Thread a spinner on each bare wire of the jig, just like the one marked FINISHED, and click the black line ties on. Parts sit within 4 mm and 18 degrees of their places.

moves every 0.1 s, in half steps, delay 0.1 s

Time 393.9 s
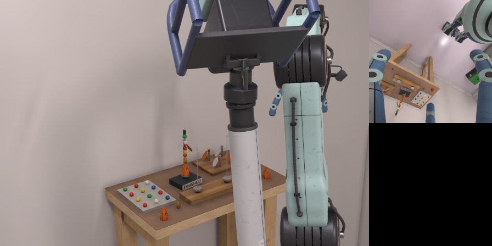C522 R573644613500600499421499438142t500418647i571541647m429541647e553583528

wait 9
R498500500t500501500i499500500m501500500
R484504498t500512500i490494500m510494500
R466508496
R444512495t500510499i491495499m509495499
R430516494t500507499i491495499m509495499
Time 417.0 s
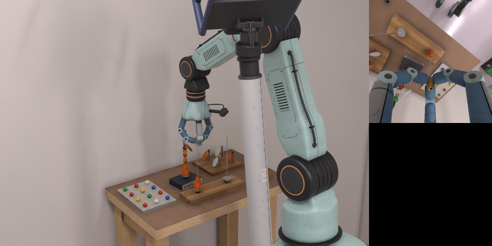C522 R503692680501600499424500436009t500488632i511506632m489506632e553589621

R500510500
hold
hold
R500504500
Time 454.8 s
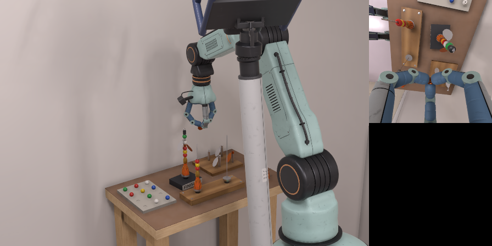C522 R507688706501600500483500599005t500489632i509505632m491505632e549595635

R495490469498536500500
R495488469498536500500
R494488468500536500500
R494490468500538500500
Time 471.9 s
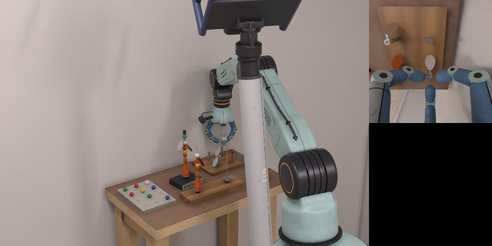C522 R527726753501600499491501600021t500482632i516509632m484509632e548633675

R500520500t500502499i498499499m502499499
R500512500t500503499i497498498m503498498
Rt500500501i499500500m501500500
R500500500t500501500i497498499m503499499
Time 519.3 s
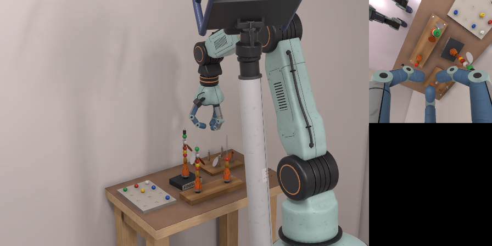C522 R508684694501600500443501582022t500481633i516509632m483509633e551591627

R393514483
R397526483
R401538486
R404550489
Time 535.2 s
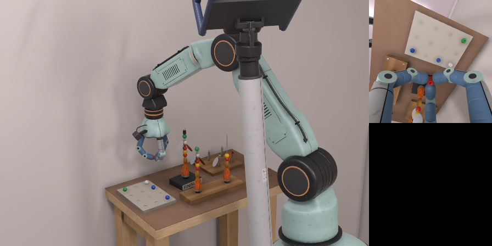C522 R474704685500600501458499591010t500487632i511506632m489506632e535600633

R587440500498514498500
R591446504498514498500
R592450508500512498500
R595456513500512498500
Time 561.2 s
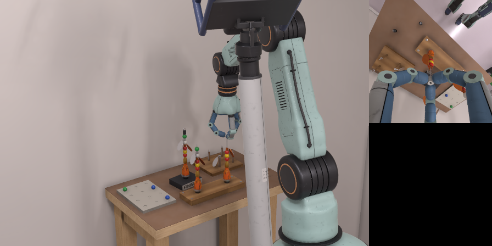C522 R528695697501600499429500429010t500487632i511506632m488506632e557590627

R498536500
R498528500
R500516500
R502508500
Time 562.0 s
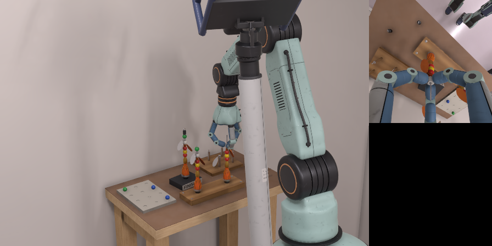C522 R528702697501600499429500429010t500487632i511506632m488506632e556591630

Ri499500500m501499500
Rt500499500i501501500m499501500
Rt500497500i503502500m497502500
Rt500495500i505502500m496503500
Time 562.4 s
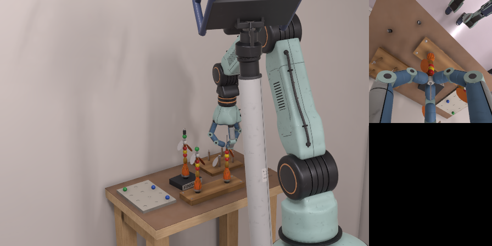C522 R528702697501600499429500429013t500486632i512507633m487507633e556591630

Ri504502500
hold
Rt500499500
R500498500i501501500
R500482500
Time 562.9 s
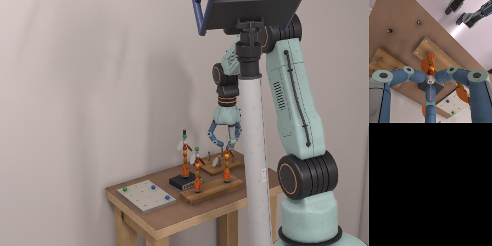C522 R528702697501600499429500429021t500482632i516509633m484509633e556591630

R500462500
R499440506500502500500
R497432518500504500500
R493454548500506500500
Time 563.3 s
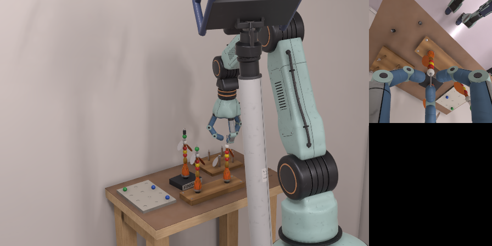C522 R528693698501600499429500430022t500482632i517509633m484509633e557589627

R490488577500508500500
R488522591498508500500
R488544589500508500500
R490560579502508500500
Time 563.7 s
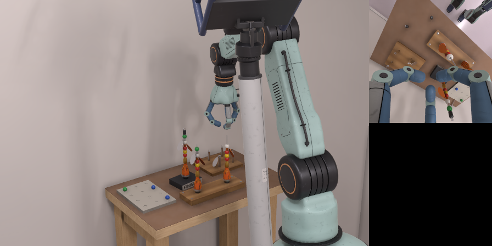C522 R525692714501600498425500434022t500482632i517509633m484509633e553597641

R491570570502508500500
R492580557502508500500
R494588546502508500500
R497582530502508500500
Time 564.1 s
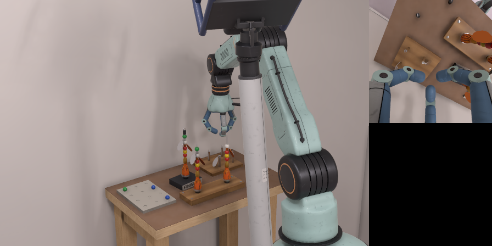C522 R524708728501600499421500439022t500482632i517509633m484509633e549609655

R499570516502508500500
R499552508
R500536502500502500500
R500518500500502500500
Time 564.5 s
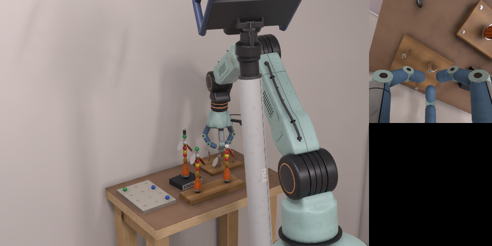C522 R523721731501600499418500442022t500482632i517509633m484509633e547614661

hold
hold
R500514500m501500500
R500530500500502500500t500502499i497498498m504498498
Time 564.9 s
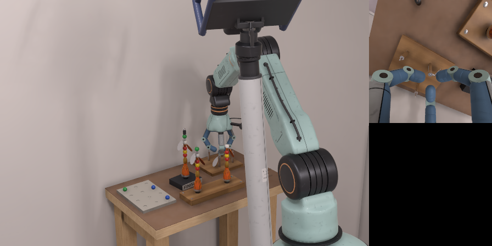C522 R523723731501600499418500443022t500482632i517509633m484509633e547615661

R500530502t500502501i498499500m502499500
R500522500t500502500i497499499m502498499
Rt500499501i501501501m500500501
R500504500t500501500i500500501
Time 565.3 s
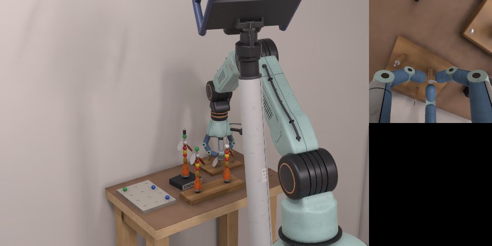C522 R523729731501600499417500444017t500483632i514508632m486508632e546617663

Rt500501500
Rt500501500
Rt500505500i495497500m505497500
hold
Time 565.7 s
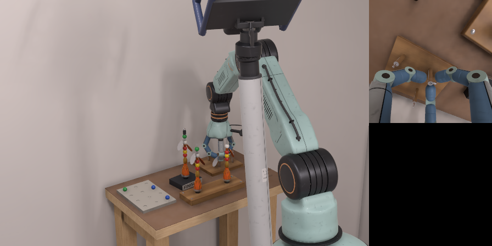C522 R523729731501600499417500444015t500485633i514508633m487508633e546617663

Rt500505500i495497500
Rt500505500i495497500m505497500
Rt500499500i495497500m505497500
Rt500500499i499499499m501499499
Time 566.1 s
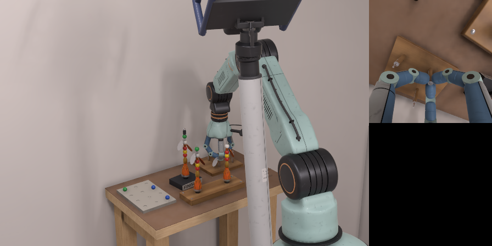C522 R523729731501600499417500444005t500489633i509505634m491505634e546617663

Rt500503498i496498496m504498496
R500500500t500504498
R500496500
R500478500
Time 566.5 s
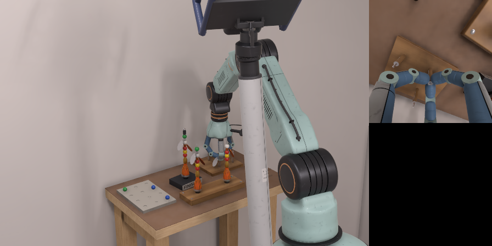C522 R523728731501600499417500444004t500489633i509505633m491505633e546617663

R500458500
R501434496
R502416490
R504404478
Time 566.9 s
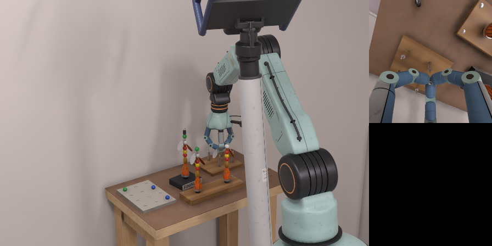C522 R523715730501600499417500444004t500490633i509505632m491505633e548611658

R505404462
R506410446500498500500
R508418432
R511432417
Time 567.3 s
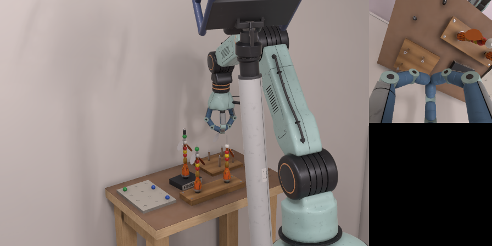C522 R525696720501600500418500443003t500490632i508505632m492505632e552599644

R512448409
R510468412
R510486423
R506502444
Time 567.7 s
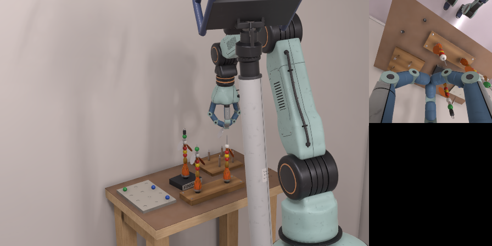C522 R527688701501600500418501443003t500490632i508505632m492505632e557590627

R504510466
R502508486
hold
R500500500
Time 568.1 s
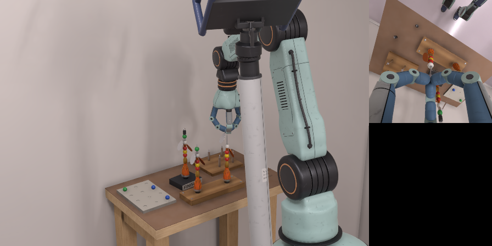C522 R528689697501600499418500443003t500490632i508505632m492505632e558588624

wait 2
R500502500
R498506500500498500500
R498508500
R500510500
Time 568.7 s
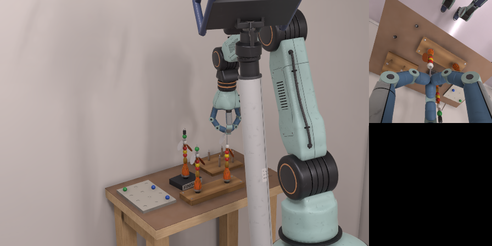C522 R528690697501600499418500442003t500490632i508505632m492505632e558589625

R500512500
R500512500
R500510500
R500510500
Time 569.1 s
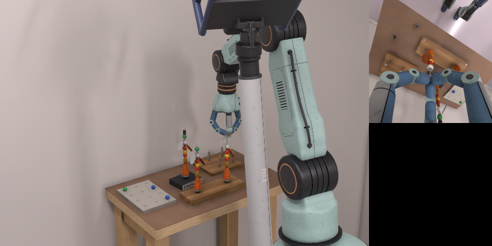C522 R528692697501600499418500442003t500490632i508505632m492505632e558589626

R500512500
R500512500
R500512500
R500512500
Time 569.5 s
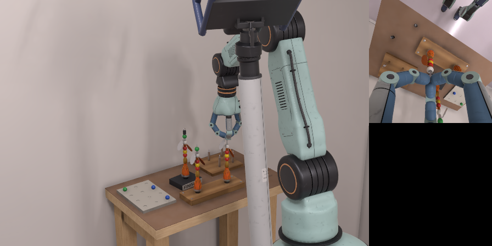C522 R528695697501600499418500442003t500490632i508505632m492505632e557590627

R500512500
R500510500
R500510500
R500508500
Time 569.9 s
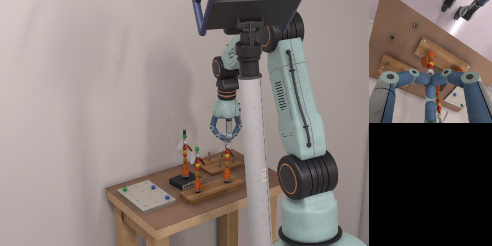C522 R528697697501600499418500442003t500490632i508505632m492505632e557590628

hold
hold
Ri498498498
Rt500501499i499499499m501499499
Rt500499500i501500500m499500500
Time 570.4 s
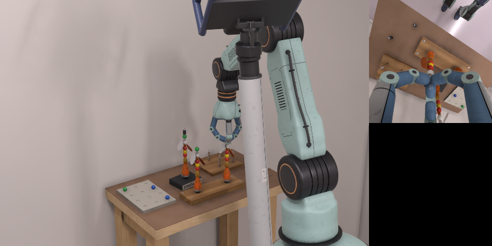C522 R528698697501600499418500442003t500490632i508505632m492505632e557590628

Rt500497500i503502500m497502500
Rt500495500i505503500m495503500
Rt500492500i507504500m492505500
hold
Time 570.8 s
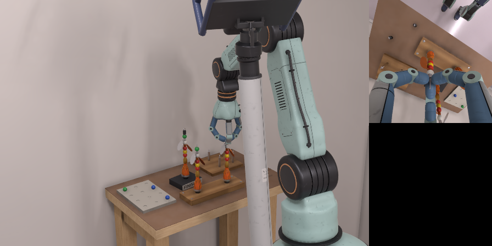C522 R528698697501600499418500442010t500486632i511506632m489506632e557590628

Ri504502501
hold
hold
Ri501501500
R500484500
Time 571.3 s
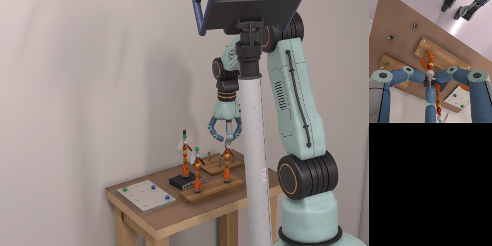C522 R528698697501600499418500442022t500481632i516509633m484510632e557590628

R500464500
R484446499
R464436498
R436448495
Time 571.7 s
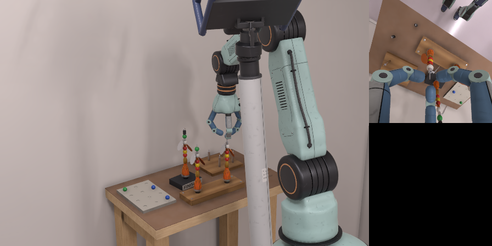C522 R525689697501600500418500442022t500481632i517510632m484510632e557589625

R412468492
R396488491
R394504491
R394514491
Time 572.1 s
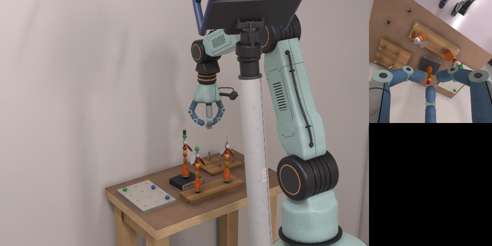C522 R506683695501600500418501442022t500481632i517510632m484510632e550591628

R396520491
R398528492
R400534492
R402540492
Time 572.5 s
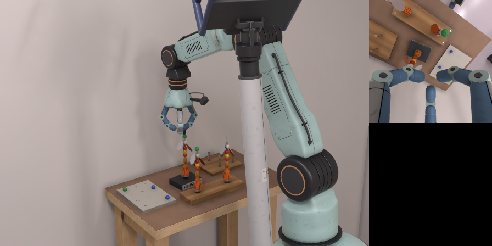C522 R484688693502600500418501442022t500481632i517510632m484510632e538598634

R406546493
R410552494
R412558492
R418566493500502502500
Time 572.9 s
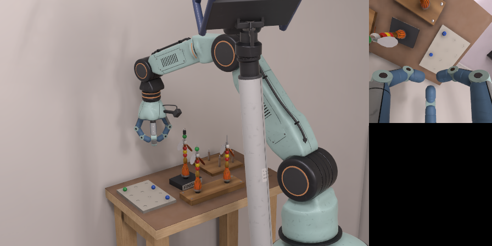C522 R464699691502600500418501442022t500481632i517510632m484510632e524609639

R424574494
R434580494
R444588496
R460584497
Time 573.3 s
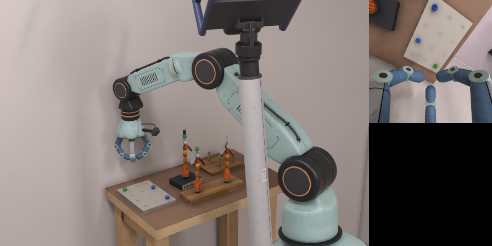C522 R448715690502600499418501443022t500481632i517510632m484510632e512624643

R476574500
R488558500
R494542499
R498522500
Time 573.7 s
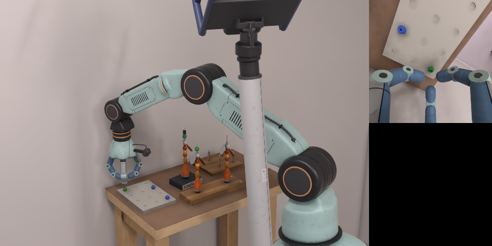C522 R443730689501600499418501443022t500481632i517510632m484510632e508631645

R500508500
hold
hold
R500514500
